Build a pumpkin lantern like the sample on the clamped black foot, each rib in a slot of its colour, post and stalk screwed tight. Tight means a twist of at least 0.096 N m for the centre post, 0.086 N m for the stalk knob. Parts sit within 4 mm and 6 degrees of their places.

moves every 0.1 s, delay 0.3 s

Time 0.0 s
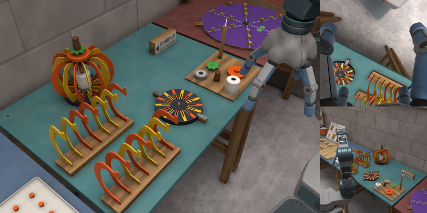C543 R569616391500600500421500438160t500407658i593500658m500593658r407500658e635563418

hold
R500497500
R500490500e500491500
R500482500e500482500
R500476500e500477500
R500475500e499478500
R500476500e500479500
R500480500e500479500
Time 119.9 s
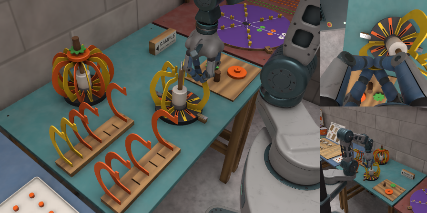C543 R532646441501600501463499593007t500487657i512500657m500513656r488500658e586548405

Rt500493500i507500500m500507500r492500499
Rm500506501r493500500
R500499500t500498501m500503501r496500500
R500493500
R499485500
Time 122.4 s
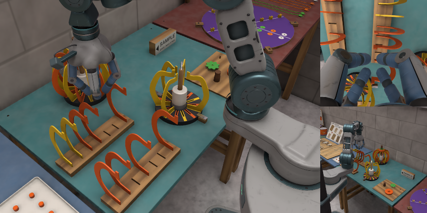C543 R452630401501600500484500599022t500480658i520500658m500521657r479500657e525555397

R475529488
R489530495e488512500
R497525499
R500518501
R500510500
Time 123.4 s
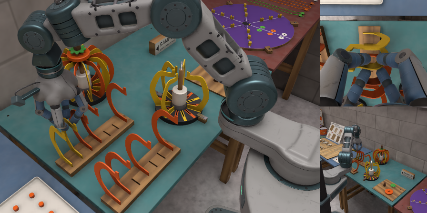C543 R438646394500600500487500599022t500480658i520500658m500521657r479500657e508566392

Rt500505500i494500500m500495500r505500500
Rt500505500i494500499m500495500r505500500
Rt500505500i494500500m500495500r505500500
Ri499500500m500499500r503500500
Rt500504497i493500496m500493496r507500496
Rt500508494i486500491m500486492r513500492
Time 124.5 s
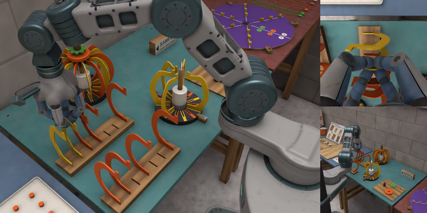C543 R438646394500600500487500599005t500488656i511500657m500512657r488500657e509565392

R507449494
R509446494501499499500
R513446497500495499500e509493497
R519448499500490499500e512491500
R528454505500483499500
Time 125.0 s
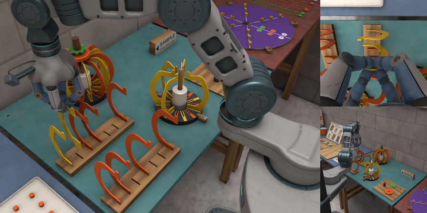C543 R440625392499600500487500599005t500489656i511500657m500512657r488500656e513560390

R535460508500474499500
R543471514500466499500
R548482520500460499500
R550493523500456499500
R551501524500455499500
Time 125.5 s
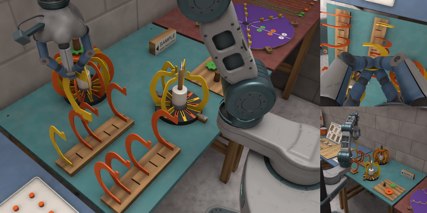C543 R454601394499600500457500590005t500489656i511500657m500512657r488500656e526554392

R551506524500455499500
R551508525500454499500
R551509525500454499500
R550509525500455499500
R549511524500455499500e547500511
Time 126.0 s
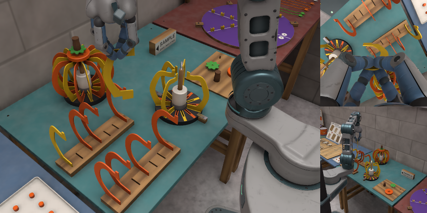C543 R483600407499600501403499523005t500489656i511500657m500512657r488500656e554548401

R547514523499457499500e544501507
R541517520500463499500e538501502
R533518516500470499500
R530519514501473499500
R529528515500474499500
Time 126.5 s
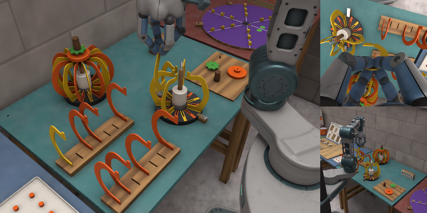C543 R506605419499600500412499453005t500489656i511500657m500512657r488500656e579548405

R527538513500475499500
R518539509500483500500
R509533505501491500500
R502526505
R499521507
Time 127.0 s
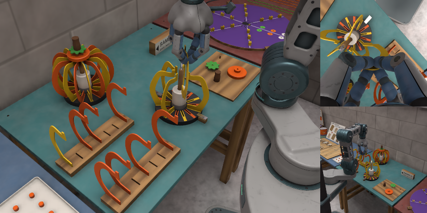C543 R522623427500600499445500416005t500489656i511500657m500512657r488500656e590549405

R498522511
R497525513
R497523510
R499518504
R500510500
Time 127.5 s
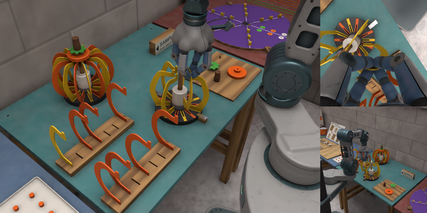C543 R522635431500600500448500415005t500489656i511500657m500512657r488500656e585548406

hold
hold
R500499500
hold
R500501499
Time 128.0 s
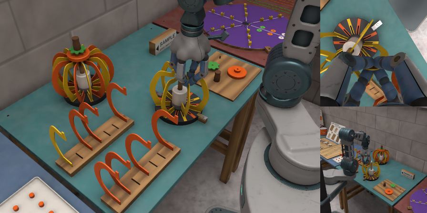C543 R521641432500600500448500415005t500489656i511500657m500512657r488500656e583548407

R501504499500499500500
R501507499
R500509500
R500506500
hold
hold
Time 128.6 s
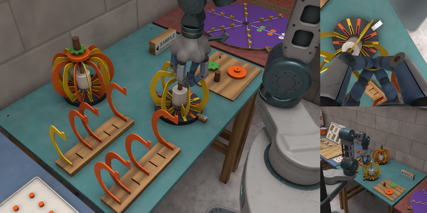C543 R522644432500600500449500414005t500489656i511500657m500512657r488500656e582548408

hold
R499504500499500500500t500507496i487500493m501488493r511499494
R498508501499500499500t500502499i495500498m500496498r504500498
Rt500499500i501500500m500501500r499500500
R499502501t500497500i503500500m500503500r497500500
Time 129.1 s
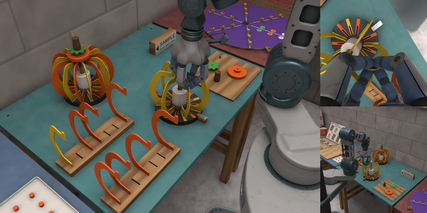C543 R522645432500600500449500414005t500488656i511500657m500512657r488500656e582548408

Rt500495500i505500500m500505500r495500500
Rt500493500i508500500m500507500r493500500
R500500500i507500500
R500499500t500497501i504500500m500503501r497500501
R500493500
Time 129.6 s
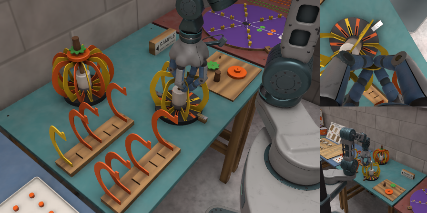C543 R521647432501600499449500414014t500484657i515500657m500517657r483500657e580548409

R499485500
R496475497500499500500m500499500
R490468494500498500500
R477469488500495500500
R465475483500493501500
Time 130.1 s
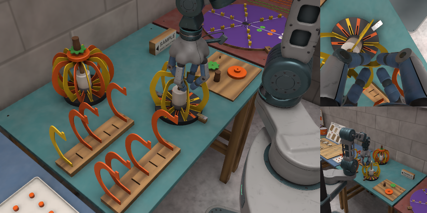C543 R521642432501600500449500414023t500479658i521500657m500521658r479500658e582548407

R457483478500491500500
R454489476500490500500
R453495476500490500500
R452498476500490500500
R453499476500490501500
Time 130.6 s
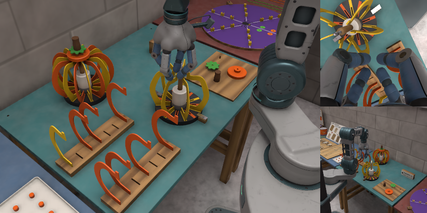C543 R505629424500600500459500409022t500479658i521500657m500520658r479500658e571548407

R453500475500490501500
R453500475500490501500
R452500476500490501500
R453500476500490501500
R454501476500490501500
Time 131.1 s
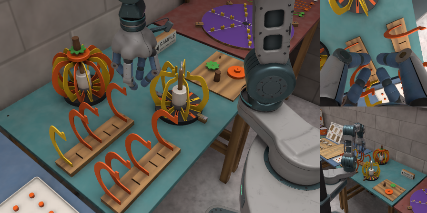C543 R480628411501600500477500403022t500479658i521500657m500520658r479500658e548550404

R453502476500490501500
R453503476500490501500
R453505476500490501500
R454509476500490501500
R458517478500491501500
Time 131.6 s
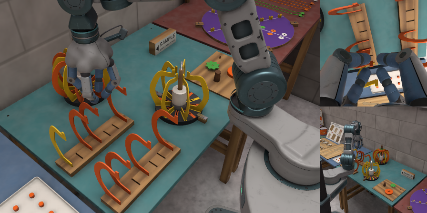C543 R455628398501600500495500400022t500479658i521500657m500520658r479500658e524558397

R465524482501492501500
R478528490
R490529495500498501500e491513500
R498524500
R500517501
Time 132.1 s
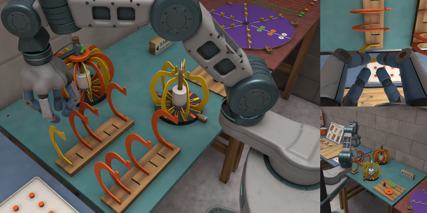C543 R433638386501600500512500401022t500479658i521500657m500520658r479500658e504569389

R500509500
hold
R501500501
hold
R500500500t500505500i495500500m500495500r505500500
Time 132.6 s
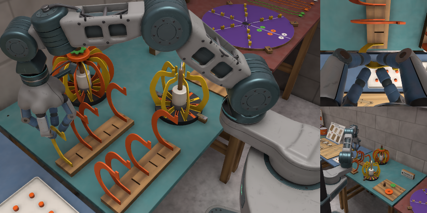C543 R432646386500600500513500401022t500479658i521500657m500520658r479500658e503572390

hold
Rt500506500i495500500m500494500r505500500
Rt500506500i495500500m500494500r506500500
Rt500506500i495500500m500494500r505500500
Rt500501500i495500500m500499500r501500500
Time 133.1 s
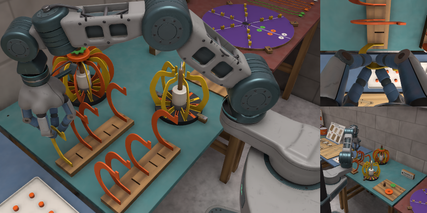C543 R432646386500600500512500401012t500485658i516500657m500516658r484500658e503572390

Rt500505497i494500497m500493496r507500496
Rt500509494i488500492m500486491r514500492
R500499500t500513493i483500489m500480488r519500489
R500493500m500482489
R501483499t500511494
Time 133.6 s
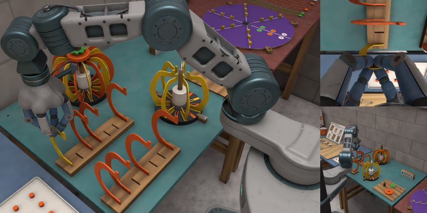C543 R432646386500600500512500401005t500488657i513500657m500512658r487500657e503572390

R504469497
R508456496
R512449497500502500500
R517448499500505500500
R523450503500508499500
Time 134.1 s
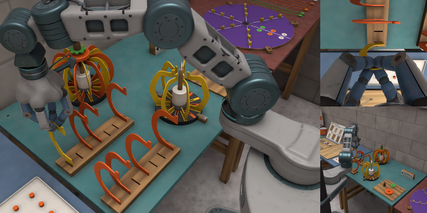C543 R434634385500600500512500401004t500489657i512500657m500512657r488500657e506568389

R529454509500512499500
R534461517500516499500
R539468523500520499500
R543476528500523499500
R544483531500525499500
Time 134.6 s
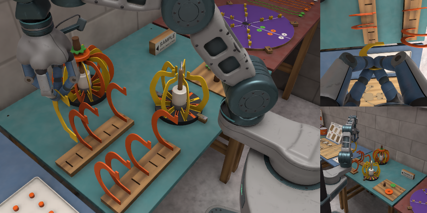C543 R446609388499600500495500400004t500489657i512500657m500512657r488500657e518558391

R545490533500526499500
R545494535500526499500
R545495535500526499500
R545495535500526499500
R544495534500527499500
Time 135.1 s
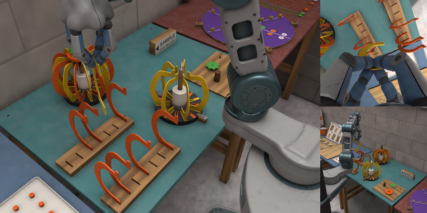C543 R470600405499600500451500413004t500489657i512500657m500512657r488500657e540550398

R544495534500527500500
R544495534500526500500
R545495535499526499500
R544495535499526499500
R544495534500526499500
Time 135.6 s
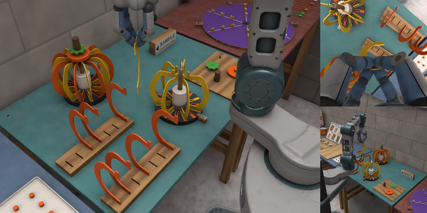C543 R491598421499600500419499442004t500489657i512500657m500512657r488500657e561548402

R544497534501526499500
R544500534500526499500e522501501
R543506534500525500500
R542514533500524500500
R537526528500522499500
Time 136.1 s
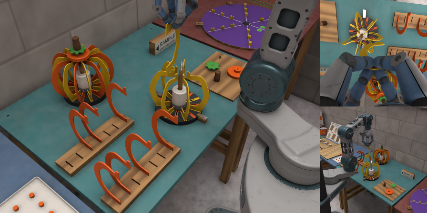C543 R517596442500600500400500492004t500489657i512500657m500512657r488500657e575548402

R530537524500518499500
R521546518501513500500
R515550511500509500500
R507546505
R501538502501501500500
